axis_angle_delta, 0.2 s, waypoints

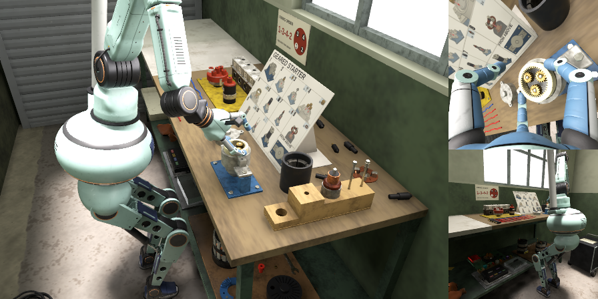R 279 -313 919, 71 19 -67, -65 -18 -74, 75, tips 0 -42 146, 43 22 146, -42 21 146. Base. Camera -45 -1213 1509, 25 80 -55, 96 -29 0

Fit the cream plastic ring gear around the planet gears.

position: 0.1 0.0 0.1; gripper: 9.7; thumb: 0.0 -1.5 0.0; index: 0.7 0.7 0.0; middle: -0.8 0.7 0.0
base: 0.0 0.0 0.0
